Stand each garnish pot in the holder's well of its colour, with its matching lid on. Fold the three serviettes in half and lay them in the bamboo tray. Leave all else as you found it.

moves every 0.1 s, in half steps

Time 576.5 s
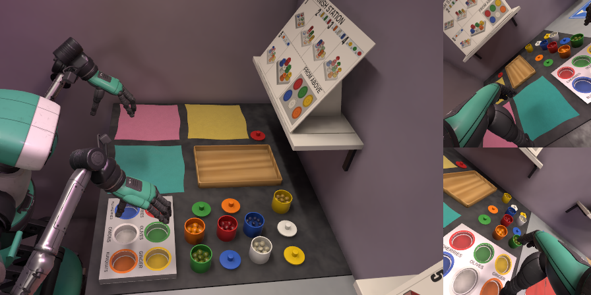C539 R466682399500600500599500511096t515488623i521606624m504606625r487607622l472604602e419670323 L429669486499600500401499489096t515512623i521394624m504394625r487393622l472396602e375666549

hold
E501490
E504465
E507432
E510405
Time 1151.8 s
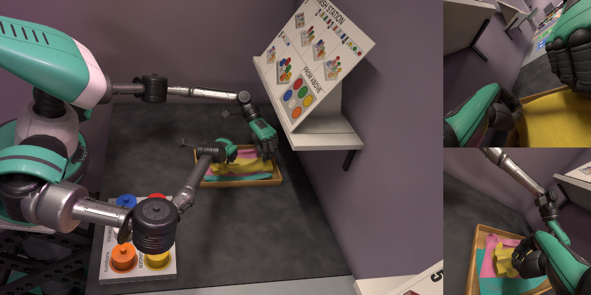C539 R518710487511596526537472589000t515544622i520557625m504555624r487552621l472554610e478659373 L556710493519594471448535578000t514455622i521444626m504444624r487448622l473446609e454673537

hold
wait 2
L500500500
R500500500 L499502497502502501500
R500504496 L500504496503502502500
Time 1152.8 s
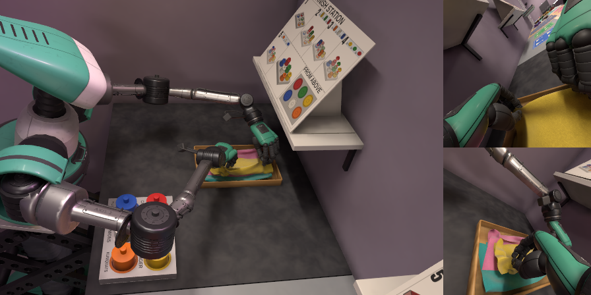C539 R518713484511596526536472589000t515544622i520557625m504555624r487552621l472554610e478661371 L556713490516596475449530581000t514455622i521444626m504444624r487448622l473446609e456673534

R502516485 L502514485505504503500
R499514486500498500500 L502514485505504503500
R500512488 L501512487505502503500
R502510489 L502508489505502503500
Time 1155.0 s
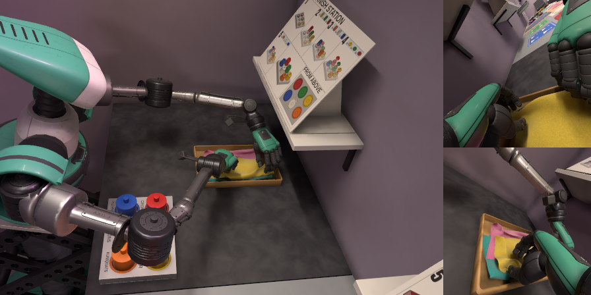C539 R519716480510596526535472589024t515527625i521567625m504566625r487566622l472569610e477663368 L557716487513597479451525583024t515473624i521433626m504434625r487433621l472431609e459672528

R498486499t500498500i500502500m500502500r500502500l500502500 L498486499497500498500t500502500i500498500m500498500r500498500l500498500
R498478499500502500500 L496480502495498497500m500498500
R498474499500504500500t500498500i500502500m500502500r500502500l500502500 L496476502493496496500t500503500i500497500m500497500r500497500l500497500
R497472498500504500500t500498500i500502500m500502500r500502500l500502500 L494476506491494495500
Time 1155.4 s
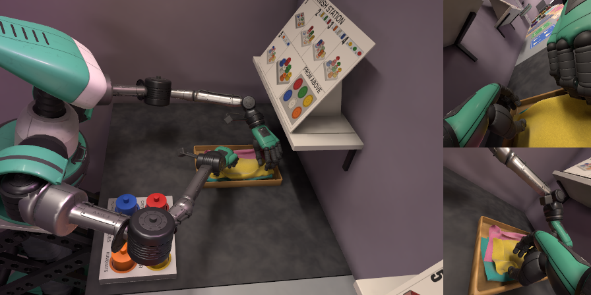C539 R518713480511596526536472589028t515525625i521568626m504568625r487569622l472571610e477661368 L557713487515596476450528582028t515475624i521431626m504432625r487431621l472429609e457672531

R491474495499504502500t500498500m500502500r500502500l500502500 L492476509491494495500t500503500i500498500m500497500r500497500l500497500
R489476491497506501500t500497500i500503500m500503500r500503500l500503500 L489480514493492496500i500498500
R488476488497506501500m500502500e497478489 L485482514495490497500t500502500i500498500m500498500r500498500l500498500e472498539
R490482489497506501500t500498500m500502500r500502500l500502500 L486486512495492497500i500498500
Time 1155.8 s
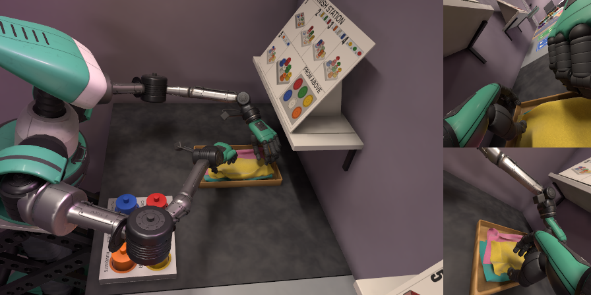C539 R517708478511596524540473588033t515523624i521571626m504571625r487572622l472574610e476657366 L555709490519594472446534577034t515478624i521429626m504429625r487428621l472426609e452673538

R491488492 L489488510497494498500m500499500l500499500
L494496506498496499500
R499498497
hold
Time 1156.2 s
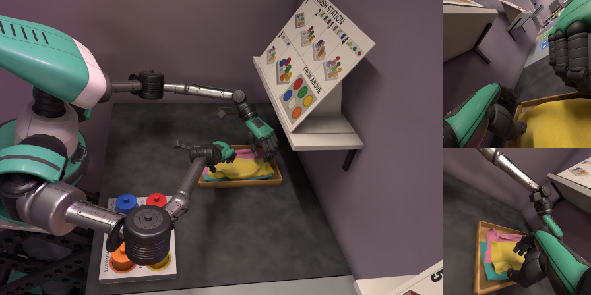C539 R515706477511597523541474587035t515522624i521572626m504572625r487573622l472575610e476656365 L553707491521593472444536575035t515478624i521428626m504428625r487427622l472426609e450673542

hold
R493486489497504501500t500498500i500502500m500502500r500502500l500502500
R488472474496508502500
R479458457493512503500t500493500i500507500m500507500r500507500l500507500 L498498499
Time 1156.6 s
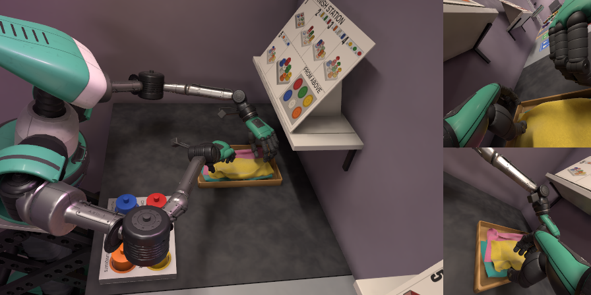C539 R514704475511597522544476586038t515521624i521573626m504574625r487574622l472576610e475654362 L553707491521593471444536575035t515478624i521428626m504428625r487427622l472426609e450673542

R474454447493514503500t500498500i500502500m500502500r500502500l500502500
R468458441493514503500t500494500i500506500m500506500r500506500l501506500
R465466437492514505500t500498500i500501500m500501500r500501500l501501499
R462472435492516505500t500493500i500507500m500506500r500507500l500507499
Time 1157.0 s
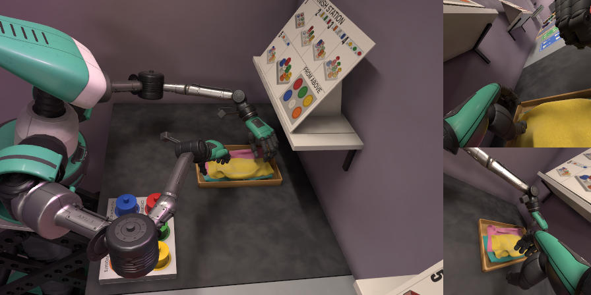C539 R508695463511598516553480582049t515515625i521579626m504579625r487579622l473582610e470649352 L553707491521593471444536575035t515478624i521428626m504428625r487427622l472426609e450673542

R457474435494516506500t500498500i500501500m500501500r500501500l500501500
R454478433495514504500t500493500i500506500m500506500r500506500l500506500
R454482433495514504500t500498500i500502500m500502500r500502499l500501500
R461490444496512502500t500493500i500507500m500507500r500507499l501504500e461486456
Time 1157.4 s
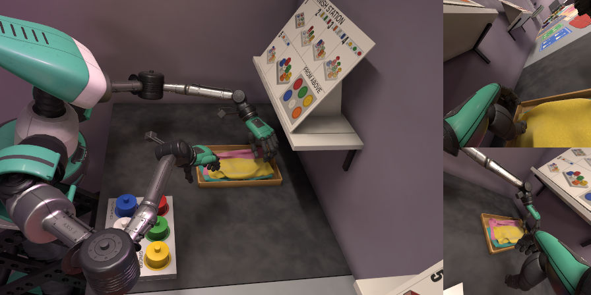C539 R499691449510599512563484576059t515510625i521584626m504584625r487584622l472587609e462647340 L553707491521593471444536575035t515478624i521428626m504428625r487427622l472426609e450673542

R470496461496508502500e472492469
R484498481m500505500e486498485
R494500494i500502500l500503499
hold
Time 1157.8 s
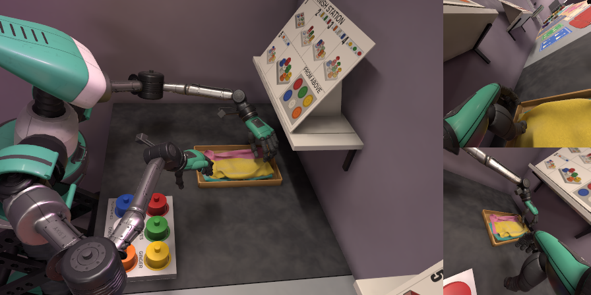C539 R495690444510599511565486574068t515505625i521589626m504589625r487589621l473590609e458646336 L553707491521593471444536575035t515478624i521428626m504428625r487427622l472426609e450673542

hold
L499502509502502501500t500498500i500502500m500502500r500502500l500502500
L500504519503502502500t500496500i500503500m500501500r500505500l500505500
L502510527505502503500t500499500m500502500r500502500l500502500
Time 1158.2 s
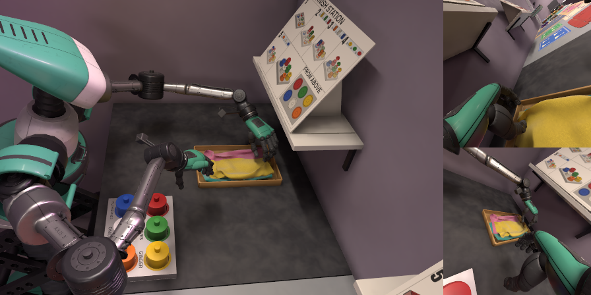C539 R495690444509599510565486574069t515505625i521589626m504589625r487589621l473592608e458646336 L553708493520594472445534576032t515476624i521429626m504429625r487429622l472428609e450673541

L503514530507504504500t500496500i500506500m500505500r500505500l500505500
L503516525508504507500i500506500r500504500l500504500
L503518518508504507500i500506500m500505500r500505500l500505500
L504522509509504508500t500497500i500504500m500505500r500504500l500504500
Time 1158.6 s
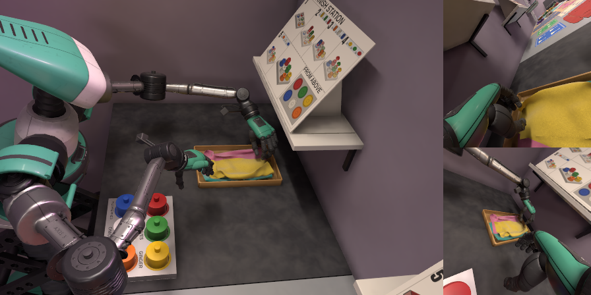C539 R495690444509599510565486574069t515505625i521589626m504589625r487589621l473592608e458646336 L554712498516596477445528579023t515473624i521436626m504434625r487435622l472433609e452672538

L505528503512502507500t500497500i500503500m500505500r500504500l500504500
L504528500512502507500t500496500i500502500
L504526500512502507500t500496500
L504514498509500505500t500498499i500503499r500504500l501504500
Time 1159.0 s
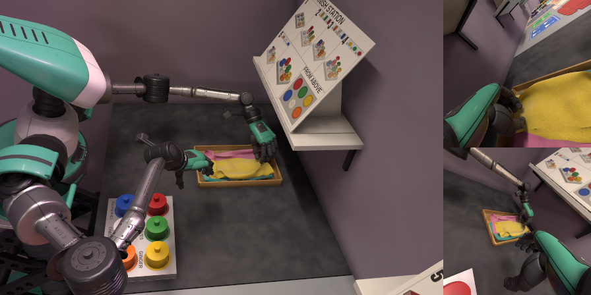C539 R495690444509599510565486574069t515505625i521589626m504589625r487589621l473592608e458646336 L555717499510598484446519582015t515469624i521439626m504439625r487439622l472437609e456671533

L502506492505500503500t500492498i500507498m500503499r500507500l501507500
L502502485t499500500i500501500m500501500r500501500l500501500
L502502478502500501500t500495499i500502499m500501499r500503500l500503500
L502502473t500503501i500496501m500499500r500495500l500495500
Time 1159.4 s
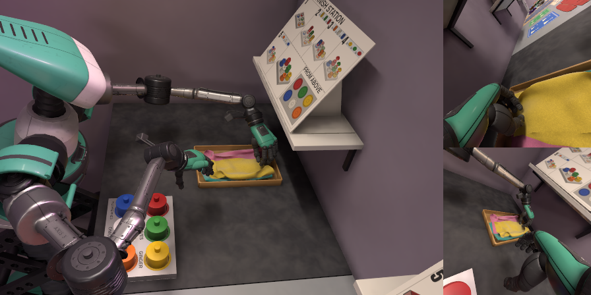C539 R495690444509599510565486574069t515505625i521589626m504589625r487589621l473592608e458646336 L555719496509599487445516582009t515466623i521442625m504440625r487442622l472440609e457671531

L504500474t500502501
L503500476m500499501
L503500476
L503500476
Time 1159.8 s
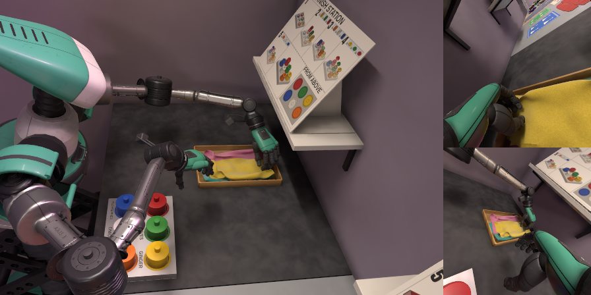C539 R495690444509599510565486574069t515505625i521589626m504589625r487589621l473592608e458646336 L556719491509599487445516582013t515467624i521439625m504439625r487438622l472437609e458671529

L502500478
L501498482
L501498487
L498490492497498498500e496494511
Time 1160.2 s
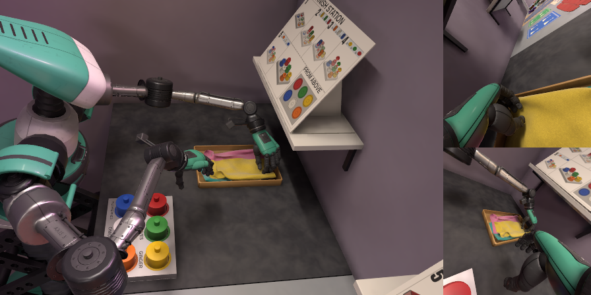C539 R495690444509599510565486574069t515505625i521589626m504589625r487589621l473592608e458646336 L556719487509599487445516582013t515468624i521439625m504439625r487438622l472437609e459671528

L496480495493498496500e488496523
L491472499492496493500
L488468497492494493500
L479468499495492497500
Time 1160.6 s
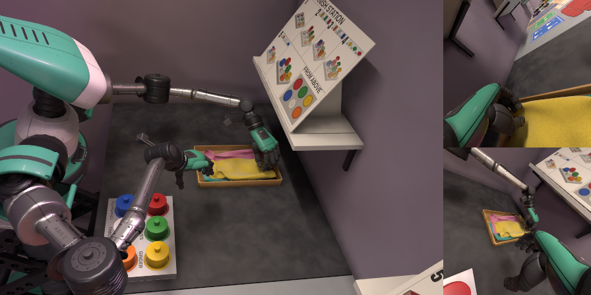C539 R495690444509599510565486574069t515505625i521589626m504589625r487589621l473592608e458647336 L555714486513598483444522580013t515468624i521439625m504439625r487438622l472437609e456671534

L472472500500490500500
L471480501502490501500
L476486502502492501500
L486492501
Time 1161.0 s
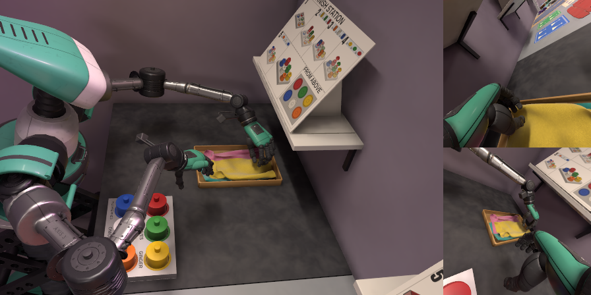C539 R495690444509599510565486574069t515505625i521589626m504589625r487589621l473592608e458647336 L549710487514598484438521576013t515468624i521439625m504439625r487438622l472437609e451669542

hold
L498500499499500502500
L500500500
L497498501
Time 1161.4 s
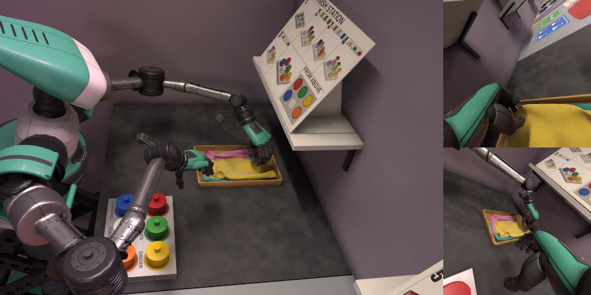C539 R495690444509599510565486574069t515505625i521589626m504589625r487589621l473592608e459647336 L549709487513598484438521575013t515468624i521439625m504439625r487438622l472437609e450669543

L482498503502500501500
L463500503503500502500
L443502505505500503500e465488539
L432502508506502506500
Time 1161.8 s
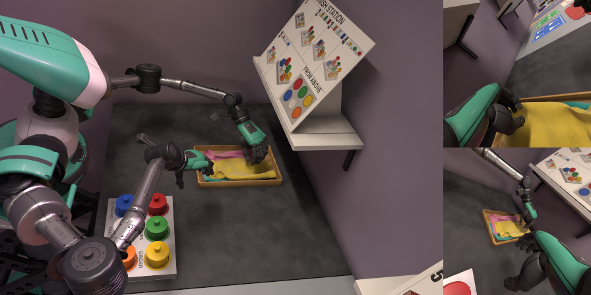C539 R495690444509599510565486574069t515505625i521589626m504589625r487589621l473592608e458646336 L542710487512598486437518576013t515468624i521439625m504439625r487438622l472437609e446668548

L430502507506502506500
L434508505506502506500
L441508504506502506500
L446508505508502507500
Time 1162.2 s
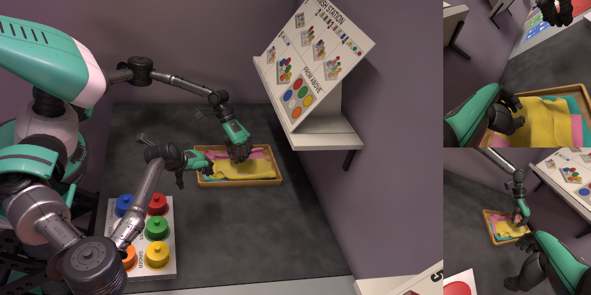C539 R495690444509599510565486574069t515505625i521589626m504589625r487589621l473592608e458646336 L528711489509599490438513577013t515468624i521439625m504439625r487438622l472437609e437667555

L450510502508504507500
L455512501506504506500
L458516500505504508500
L462520501506504506500
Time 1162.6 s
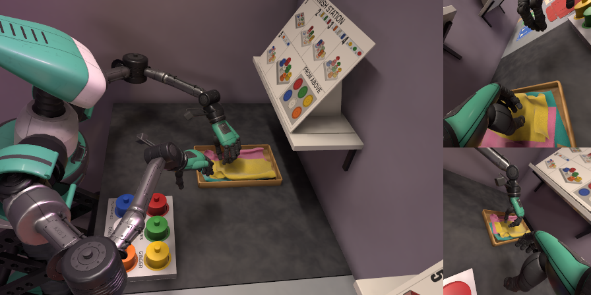C539 R495690444509599510565486574069t515505625i521589626m504589625r487589621l473592608e458646336 L518713490504600495439507579013t515468624i521439625m504439625r487438622l472437609e432666559

L473520498504504505500e491494507
L484520495504502505500
L492516490
L497514486
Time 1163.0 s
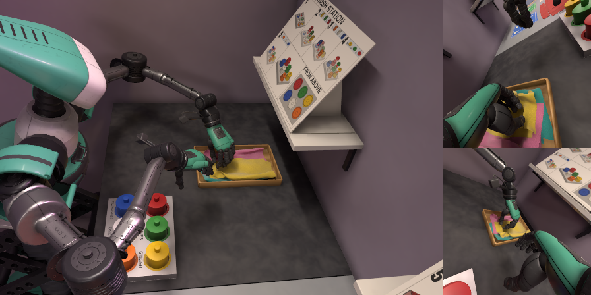C539 R495690444509599510565486574069t515505625i521589626m504589625r487589621l473592608e458646336 L514718489501600498440503580013t515468624i521439625m504439625r487438622l472437609e432666559

L500508481502500501500
L503504479
L503502476
L503500476
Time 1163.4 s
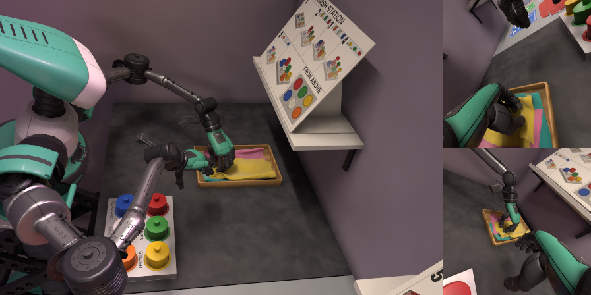C539 R495690444509599510565486574069t515505625i521589626m504589625r487589621l473592608e458646336 L514719485501600499440502580013t515468624i521439625m504439625r487438622l472437609e434667558

L503500476
L502498480
L501498487
L501492494498500499500
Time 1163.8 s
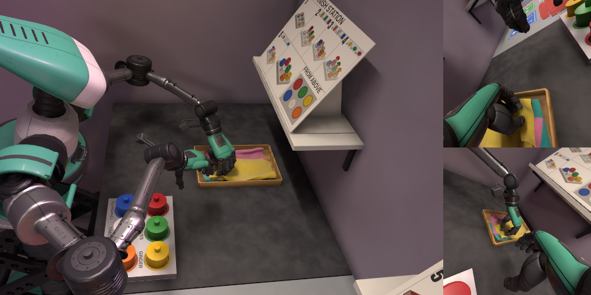C539 R495690444509599510565486574069t515505625i521589626m504589625r487589621l473592608e458646336 L515719481501600499440502580013t515468624i521439625m504439625r487438622l472437609e436667556

L501482498497500498500
L500472500498500496500
L499468502498500496500
L498468503495498497500t500502500i500498500m500498500r500498500l500498500
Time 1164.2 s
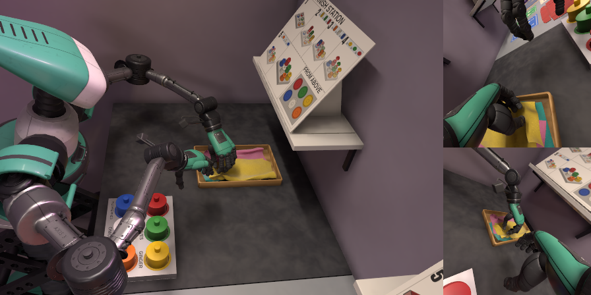C539 R495690444509599510565486574069t515505625i521589626m504589625r487589621l473592608e458646336 L515714481503600497440504580013t515468624i521439625m504439625r487438622l472437609e436666557

L498466515493496496500
L501466526493492496500t500502500i500497500m500497500r500498500l500498500
L501474529495490497500t500502500r500498500l500498500
L500482523498492496500
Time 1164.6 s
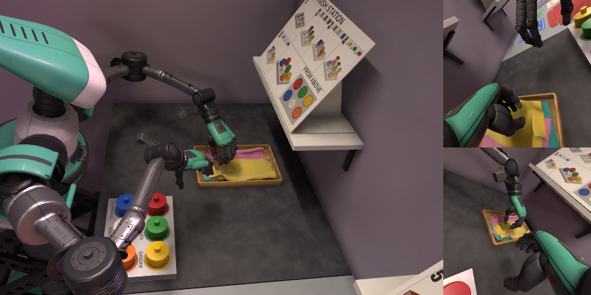C539 R495690444509599510565486574069t515505625i521589626m504589625r487589621l473592608e458646336 L515708485506600493436509577018t515470624i521437625m504436625r487436622l472434609e431665560

L500490512
hold
hold
hold
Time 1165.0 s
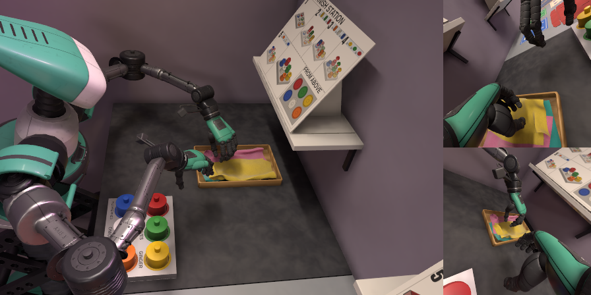C539 R495690444509599510565486574069t515505625i521589626m504589625r487589621l473592608e458646336 L515707486507599493435510576020t515471624i521436625m504436625r487435622l472433610e430664560

L497510501501502503500t500499500m500501500r500501500l500501500
L496522500504506505500t500497500i500503500m500503500r500503500l500503500
L497534498508508507500t501495499i500503499m500502499
L497538498509510508500t500498500i500502500m500502500e518500490
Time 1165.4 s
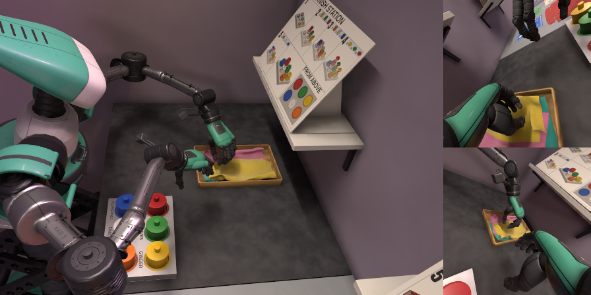C539 R495690444509599510565486574069t515505625i521589626m504589625r487589621l473592608e458646336 L515712486503600496438505579014t515467624i521439625m504438625r487438622l472436609e432665559

L497536498508506507500t500497500i500501500m500501500r500501500
L498530499505504503500t501492498i500504499m500502499
L497526498503502502500t500499500i500501500m500501500
L498522499t500502500
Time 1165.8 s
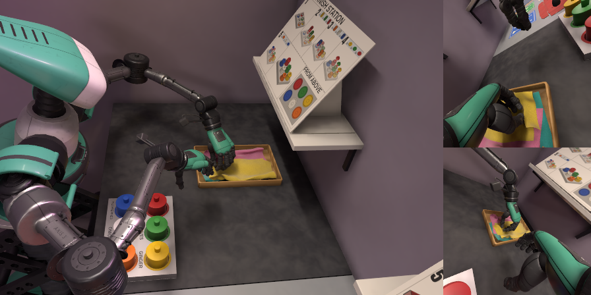C539 R495690444509599510565486574069t515505625i521589626m504589625r487589621l473592608e458646336 L514718486500600499441501581008t516463623i521441625m504440625r487438622l472436609e434666558

L499516502t499505501i500498501
L500508504
L498502511
L498500515
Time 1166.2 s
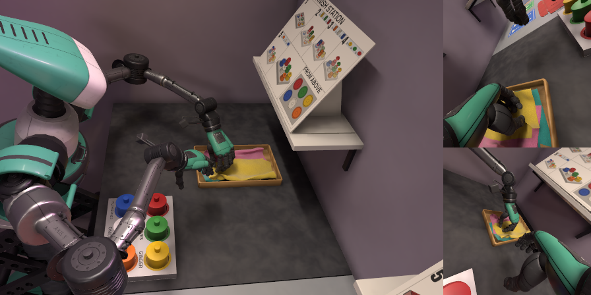C539 R495690444509599510565486574069t515505625i521589626m504589625r487589621l473592608e458646336 L514720488500600499441501580013t515467624i521439625m504440625r487438622l472436609e433667558

L498498520502500501500
L499498521
L500496516
L499494509498500499500
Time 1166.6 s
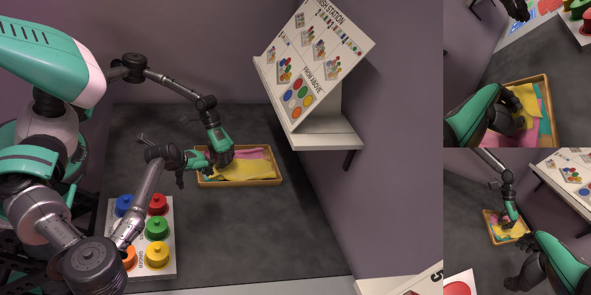C539 R495690444509599510565486574069t515505625i521589626m504589625r487589621l473592608e458646336 L514720491500600500441500580013t515467624i521439625m504440625r487438622l472436609e432666559

L501484503
L500474500497500498500m500499500
L502464501496498495500
L502462504494496494500t500503500i500497500m500497500r500497500l500498500
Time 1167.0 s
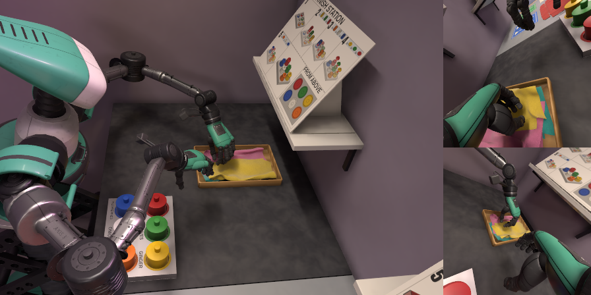C539 R495690444509599510565486574069t515505625i521589626m504589625r487589621l473592608e458646336 L514714492503600497440504580014t515467624i521439625m504439625r487438622l472436609e430666560

L508460507494492494500
L510460506491488495500i500497500m500497500l500497500
L512464507493488496500t500502500i500498500m500497500r500498500l500497500
L510474506495488497500i500498500m500498500
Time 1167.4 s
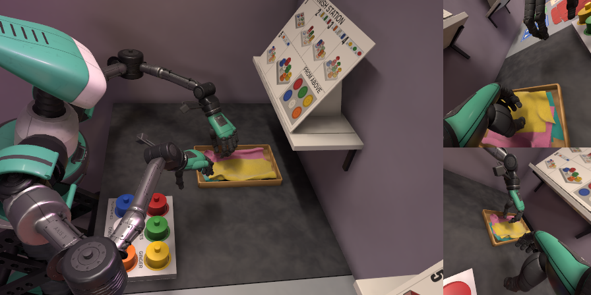C539 R495690444509599510565486574069t515505625i521589626m504589625r487589621l473592608e458646336 L517707493506600493434509575020t515471624i521436625m504435625r487435622l472433610e428664561

L505486503
L502494501
hold
hold
L492506490498502496500
